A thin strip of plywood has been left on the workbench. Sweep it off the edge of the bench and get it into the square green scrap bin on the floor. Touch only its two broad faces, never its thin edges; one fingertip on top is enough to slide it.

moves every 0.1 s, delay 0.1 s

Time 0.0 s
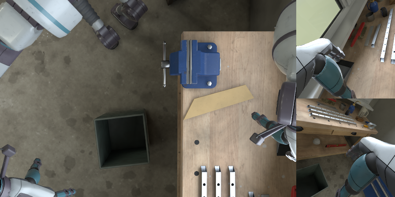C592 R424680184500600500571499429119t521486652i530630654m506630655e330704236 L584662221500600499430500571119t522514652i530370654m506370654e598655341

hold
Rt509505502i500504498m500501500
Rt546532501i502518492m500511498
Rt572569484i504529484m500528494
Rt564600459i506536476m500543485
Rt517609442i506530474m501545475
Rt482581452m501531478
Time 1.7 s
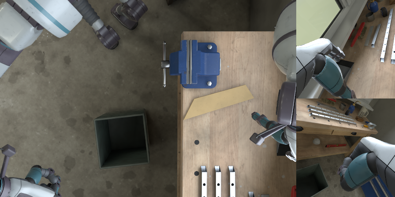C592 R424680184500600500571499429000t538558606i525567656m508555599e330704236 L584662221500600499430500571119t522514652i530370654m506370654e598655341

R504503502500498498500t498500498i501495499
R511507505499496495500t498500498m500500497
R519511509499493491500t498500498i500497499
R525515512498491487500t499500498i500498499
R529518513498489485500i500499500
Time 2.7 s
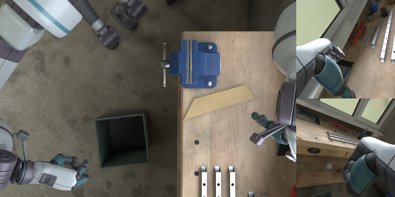C592 R446692193534594500582471451000t530555600i526560654m509554593e334727244 L584662221500600500430501571119t522514652i530370654m506370654e598655341

R547514520498484488500
R549511520498484490500
R551509520498485491500
R552508520498485492500
R551506520497484494500
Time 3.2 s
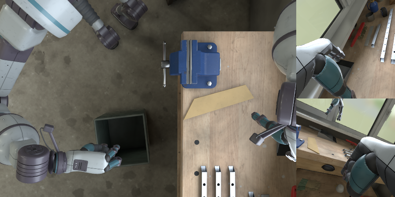C592 R474699205550586509585453478000t530555600i526560654m509554593e343732239 L584662221500600500430501571119t522514652i530370654m506370654e598655341

R551505520497485495500
R549503520498486495500e523484471
R546503518498487496500e527489473
R543502516498488497500
R542501516498488497500
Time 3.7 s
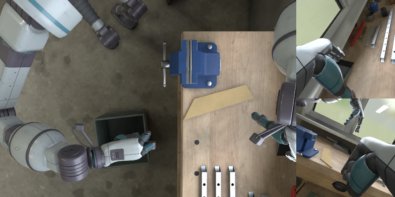C592 R500701215552584518585447502000t530555600i526560654m509554593e357725224 L584662221500600500430501571119t522514652i530370654m506370654e598655341

R543501517498488497500
R547501518497488498500
R550501520497487498500
R551501521497486498500
R550501520497486498500
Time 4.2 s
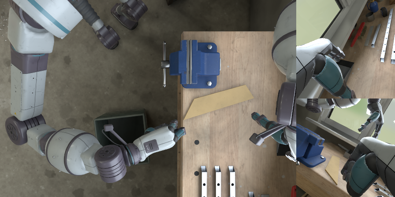C592 R521701224550583526581445522000t530555600i526560654m509554593e381732216 L584662221500600500430501571119t522514652i530370654m506370654e598655341

R549502519497487498500
R547503519497488499500
R545503518497489499500
R543504517497489498500
R541506516497490498500
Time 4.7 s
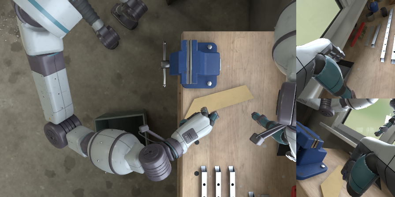C592 R549703235544584533570445545000t530555600i526560654m509554593e421737213 L584662221500600500430501571119t522514652i530370654m506370654e598655341

R539508516498491499500
R534513513498493499500
R526519511499495499500
R518520507
R511518505
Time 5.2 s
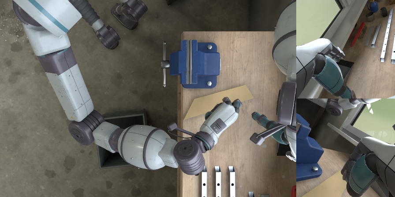C592 R566709242540584537563446556000t530555600i526560654m509554593e437738216 L584662221500600499430500571119t522514652i530370654m506370654e598655341

R506512502
hold
R500501500499500500500
hold
hold
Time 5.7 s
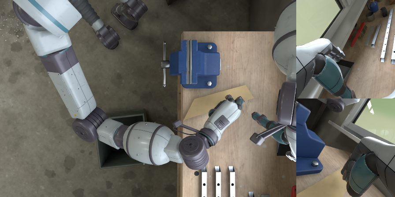C592 R569714243541584536562446556000t530555600i526560654m509554593e439741218 L584662221500600499430501571119t522514652i530370654m506370654e598655341

R500502500
R499504501
R499505501
R499505501
R500506501e496501499
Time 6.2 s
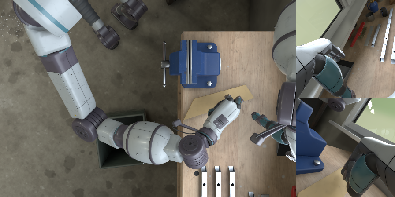C592 R569716244541584536562446556000t530555600i526560654m509554593e438742218 L584662221500600499430500571119t522514652i530370654m506370654e598655341

R500506501
R500506500
R501505500
R501506500
R500506500i500499500
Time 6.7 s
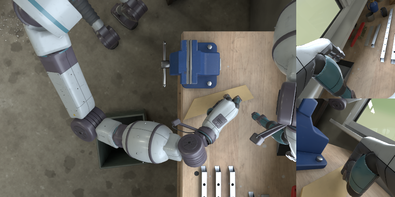C592 R569718244540584536562446556000t530555600i526560654m509554593e437742218 L584662221500600499430501571119t522514652i530370654m506370654e598655341

R500500500
Ri500499500
hold
hold
Ri500499500
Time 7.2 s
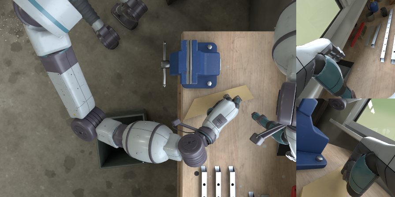C592 R569718244540584536562446556000t530554600i526560654m509554593e437742218 L584662221500600500430500571119t522514652i530370654m506370654e598655341

hold
R500502500
R500510500
R500518500
R501521500
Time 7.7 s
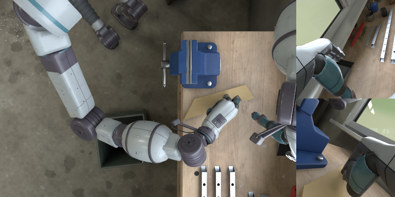C592 R569719244541584536562445556000t530554600i526561654m509554593e436743219 L584662221500600499430501571119t522514652i530370654m506370654e598655341

R502523501i501496499
R500523500
R497523498i501493498
R493522497i501492498
R489521495i502486496
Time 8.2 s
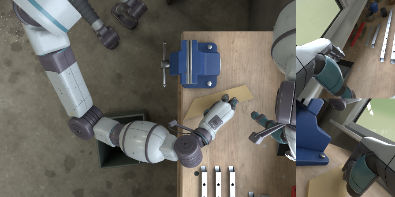C592 R566720242543583537561444556000t530555600i524572657m509554593e433744219 L584662221500600499430501571119t522514652i530370654m506370654e598655341

R483520493i503481495
R478517492i504474493
R474516489i505470492
R472516485i505469491
R471517484i506467490
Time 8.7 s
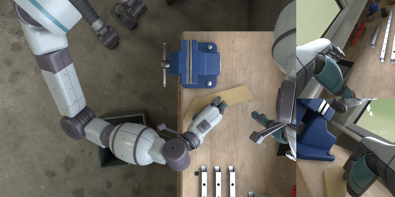C592 R556721238543582537561443555000t530555600i523579658m509554593e425746219 L584661222500600499430501571119t522514652i530370654m506370654e598655341

R471517484i506464489
R473517486i505462487e472497497
R476517488i502461486
R485518491
Ri505465486
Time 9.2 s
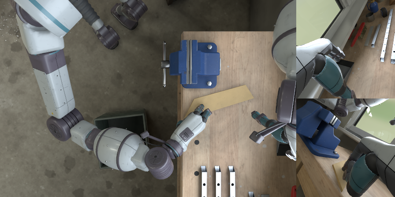C592 R543720232543582537561443555000t530555600i524570656m509554593e411745218 L584661222500600499430501571119t522514652i530370654m506370654e598655341

Ri507465486
Ri507463485
R500519497i508462484
R505517499i508462483
R509513501
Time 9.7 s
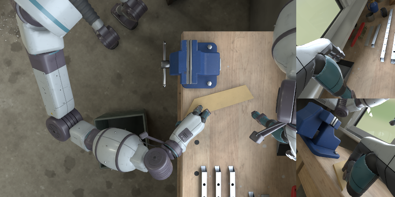C592 R543720233543582537561443555000t530555600i525567656m509554593e411744217 L584661222500600499430501571119t522514652i530370654m506370654e598655341

R510500501i508464482
R509487500499500503500i507467482
R514483499502501504500
R522483500505503505500i502491495
R532486504509504507500i499506503
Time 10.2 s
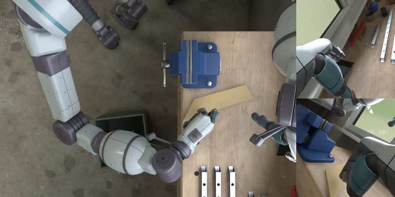C592 R551713233538584539565445553000t529552601i529544646m509554593e422740215 L584662221500600500430500571119t522514652i530370654m506370654e598655341

R538488508511505508500i498509505
R539493514512506509500i498508504
R536498522513507509500i499507503e526498504
R531502529513506509500i499505502
R527503531512506508500
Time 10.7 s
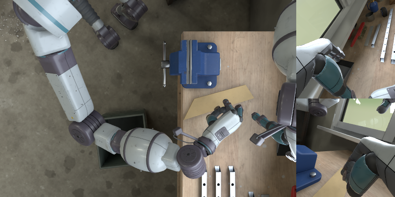C592 R568710241530579553577447535000t530553600i526558653m509554593e436738215 L584662221500600500430500571119t522514652i530370654m506370654e598655341

R523505529510505507500
R519505524508504506500
R514504518507504505500
R510503514505503503500
R505502508
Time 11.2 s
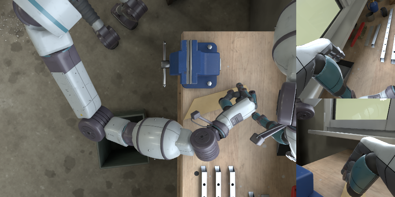C592 R578712254525573564586453521000t530554600i526560654m509554593e445740219 L584662221500600500430500571119t522514652i530370654m506370654e598655341

R502500503501501500500
hold
R500500499500500500500
hold
R500500500i500501500
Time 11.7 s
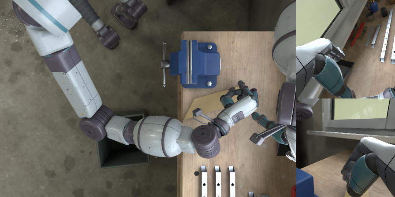C592 R579712256525572564586453520000t530554600i526560654m509554593e446741220 L584662221500600499430501571119t522514652i530370654m506370654e598655341

Rt508507504i498519504m500500507
Rt525526509i498559502m498514538
Rt537544507i504595485m496567562
Rt537554496i512595467m497620536
Rt521552480i511568461m500621494
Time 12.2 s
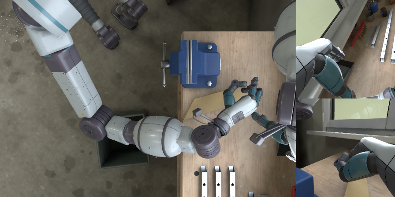C592 R579712256525572564586453520016t566593611i528647646m505613657e446741220 L584662221500600499430501571119t522514652i530370654m506370654e598655341

Ri509530475
Rt501517486i504509491
Rt497506496i503503497m500507493
Rt497503499e498496497
Rt497501501e491485487
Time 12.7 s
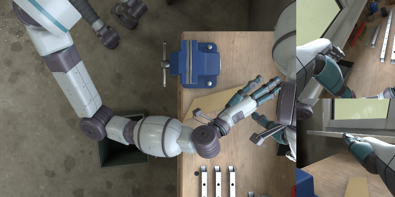C592 R579712256525572564586453520035t575628591i538678620m506689626e445740219 L584662221500600499430500571119t522514652i530370654m506370654e598655341

Rt498500501i500502497e486473478
Re483467476
Re484465477
Ri500502497e486464479
R500501500i500502498e488465482
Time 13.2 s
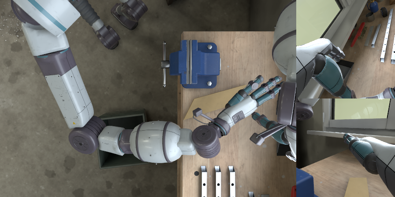C592 R579712256525573564586453520035t573628592i538677621m506690626e439727210 L584662221500600499430501571119t522514652i530370654m506370654e598655341

Re490464484
Re491465486
R499500499i500501498e493465487
Ri500500499e494466489
Ri500499500e496467491
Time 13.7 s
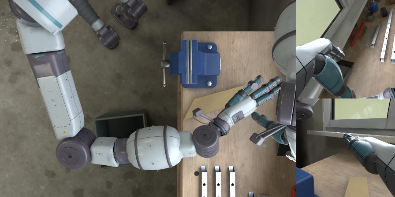C592 R579712256525572564586453520036t573628592i538678618m506690626e434705200 L584662221500600500430500571119t522514652i530370654m506370654e598655341

R500500500i500499501e497467492
Re498468493
Re500469495
Re500469496
Re500469497
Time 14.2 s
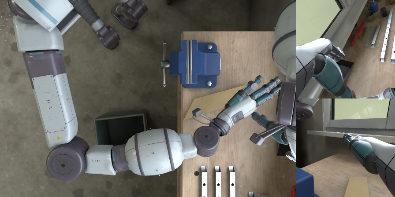C592 R579712256525572565586453520035t573628592i538678619m506690626e433688197 L584662221500600499430501571119t522514652i530370654m506370654e598655341

Re502472498
Re503471499
R500501499e501474499
Re502483500
hold
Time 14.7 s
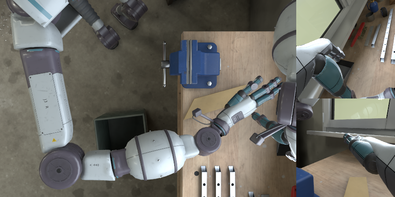C592 R579712256525572564586453520035t573628592i538677619m506690626e434676197 L584662221500600500430500571119t522514652i530370654m506370654e598655341

R500499500
hold
hold
R505507509e506508501
R510515518e511518502
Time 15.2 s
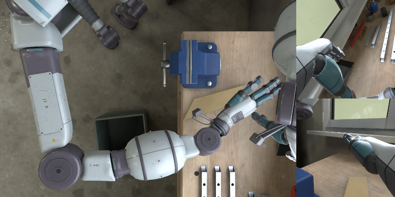C592 R580713257525572564586453520035t573628592i538677619m506690626e435676197 L584662221500600499430501571119t522514652i530370654m506370654e598655341

R514523527e517529504
R517525530e519534506
R516526529e519536508
R513523524e517529508
R510518518
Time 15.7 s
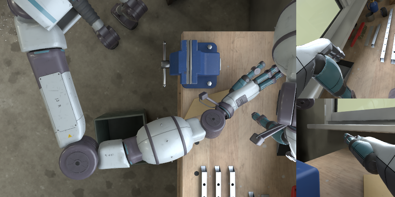C592 R587724270524573564586453520035t573628592i538677619m506690626e443689199 L584662221500600500430500571119t522514652i530370654m506370654e598655341

R507514512
R503508506 L500500500
R501503502
hold
hold
hold
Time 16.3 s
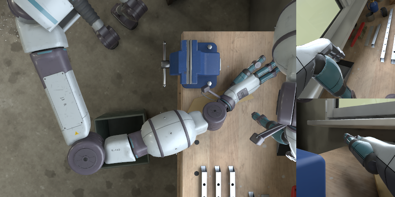C592 R589729274525572564586453520035t573628592i538677619m506690626e447694201 L584662221500600499430501571119t522514652i530370654m506370654e598655341

R500501500 L500498500e499504496
L500495500e498508493
R500501500 L499492500e497509491
Re500497503 L499490500e496505492
R499502500e500496504 L499488500e496502493
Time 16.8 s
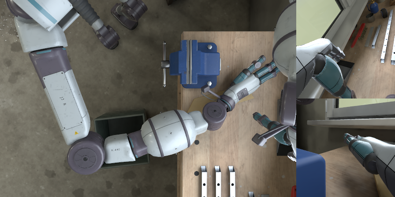C592 R589729274525572564586453520035t573628592i538677619m506690626e447694202 L584659221500600499430501571119t522514652i530370654m506370654e597657339

R500500499500500500500e499495505 L500484500e495498494
Re500497506 L500483501e495497493
Re500496506 L500481500e494494494
Re500495506 L500481499e494492494
Re499495506 L500479500e494491494
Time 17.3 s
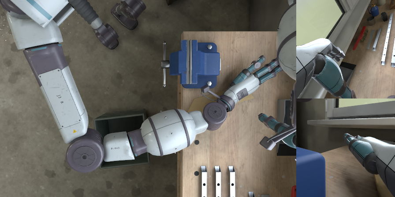C592 R589730274525572564586453520035t573628592i538677619m506689626e446691205 L584649221500600499430500571119t522514652i530370654m506370654e594655335

Re499495506 L500479500e493491493
Re499495506 L500478500e493490493
R500500500e499495506 L500479500e493490494
Re499495507 L500479500e494489494
Re500493507 L500481499e494489495
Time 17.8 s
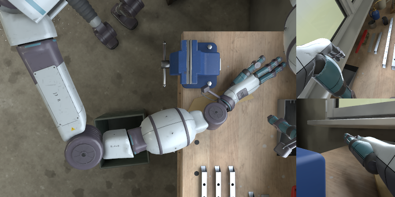C592 R589729274524572565586453520035t573628592i538677619m506690626e446689207 L584638221500600499430500571119t522514652i530370654m506370654e591651332

R500500500e500493507 L500482500e494490495
Re500493507 L500485500e494492496
R500500500e500493507 L500487499e494493496
Re500494505 L500490499e494496495
R500500500e500496503 L500493500e495500495
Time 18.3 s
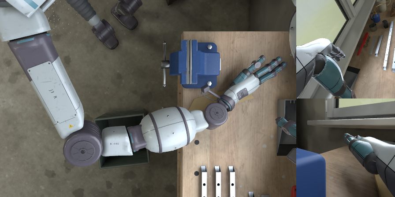C592 R589729274525572565586453520035t573628592i538677619m506690626e446685212 L584629221500600499430500571119t522514652i530370654m506370654e587645328

R500500500e500498502 L501495500e495503494
Le495505494
L500500499
hold
hold
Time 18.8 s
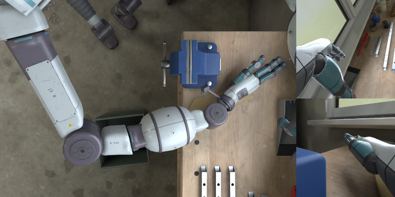C592 R589730274524572565586453520035t573628592i538677619m506689626e446685212 L584628221500600499430500571119t522514652i530370654m506370654e585647326

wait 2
R500501500
R500503500e499506502
R500504500e498510504
R500504500e498510504
R500504500
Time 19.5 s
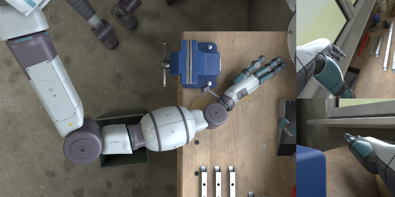C592 R589731274524572564586453520035t573628592i538677619m506689626e445688213 L584628221500600499430500571119t522514652i530370654m506370654e585647326

R500506500
R500506500
R500499500
L501501499
hold
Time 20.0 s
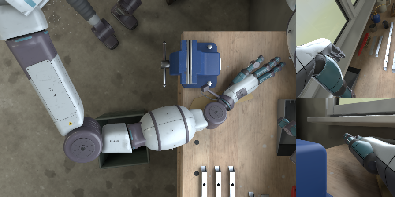C592 R589732274524574563587454521035t573628592i538677619m506689626e446687213 L584628221500600499430501571119t522514652i530370654m506370654e585647326

hold
hold
hold
R500505500
R500508499
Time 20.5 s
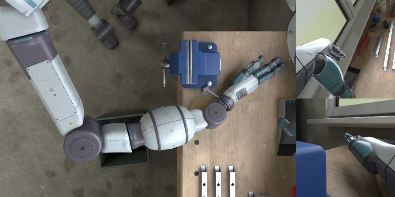C592 R589731274525572564586453520035t573628592i538677619m506689626e445689214 L584628221500600499430501571119t522514652i530370654m506370654e585647326

R498509494
R496507487
R493505480
R491504475e486513501
R487503473e483512500
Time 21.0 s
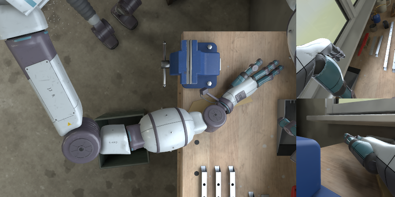C592 R588733270523575562587455521035t573628592i538677619m506689626e444687213 L584628221500600499429501571119t522514652i530370654m506370654e585647326

R484503473e480513500
R480503474e477513500
R477503475e475512500
R474503478e472511499
R472503481e471510499
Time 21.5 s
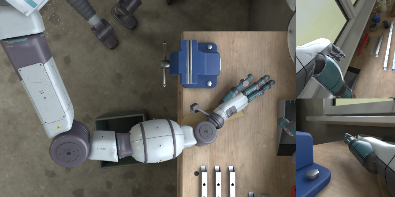C592 R578733255523575562587455521035t573628592i538677619m506689626e432687210 L584628221500600499430501571119t522514652i530370654m506370654e585647326

R471504484e470510499
R472503487e471509500
R475504491e475509501
R481503494
R489504497
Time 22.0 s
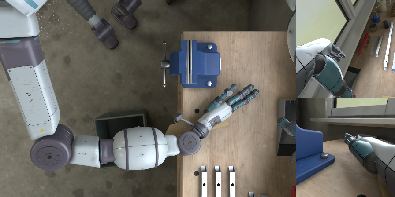C592 R565733249523575562587455522035t573628592i538677619m506689626e421686208 L584628221500600499429501571119t522514652i530370654m506370654e585647326

R496503499
hold
hold
R500496499506501497500e495517507
R500488499508501496500e494521508
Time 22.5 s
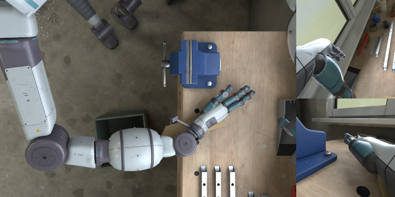C592 R563733248523575562587455522035t573628592i538677619m506689626e419686208 L584628221500600499430501571119t522514652i530370654m506370654e585647326

R500478499e493511504
R498470497503501498500e492495498
R489463489498503497500e480482493
R478461480494506495500e464478491
R470463472491508492500e452477493
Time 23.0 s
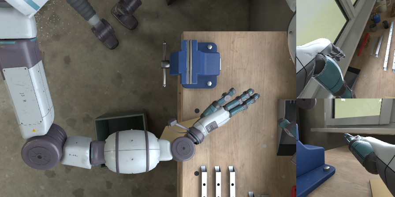C592 R561720246528571565585450517035t573628592i538677619m506689626e413686208 L584628221500600499430500571119t522514652i530370654m506370654e585647326

R466468468489510491500
R464472466488510490500
R464475466488510490500e445485505
R465476466488510490500e448484507
R466478467488510491500
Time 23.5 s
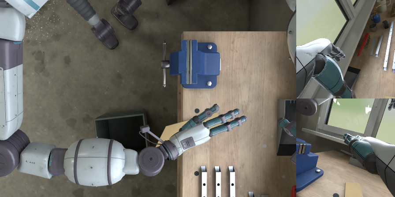C592 R542702226552575540578439514035t573628592i538677619m506689626e380674207 L584628221500600499429500571119t522514652i530370654m506370654e585647326

R470481471490509492500
R476485476492507494500
R482489482493506495500
R487492486495504496500
R493495492497502498500
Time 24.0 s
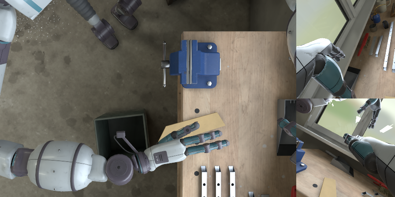C592 R530694213565573520572432514035t573628592i538677619m506689626e366671212 L584628221500600499430501571119t522514652i530370654m506370654e585647326

hold
hold
hold
Ri500500501
Rt512492505i499494507m500497503
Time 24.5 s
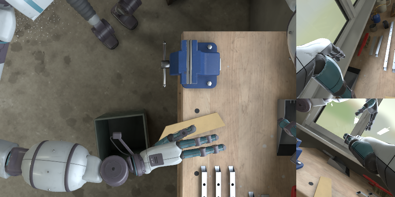C592 R528692211566573517571431514035t573628592i538678619m506689626e363670213 L584628221500600499430500571119t522514652i530370654m506370654e585647326

Rt527462524i496483517m500484514
Rt518426546i494465528m500462524
Rt479397556i494465524m500459522
Rt432394540m500459514
Ri498489506m500476506
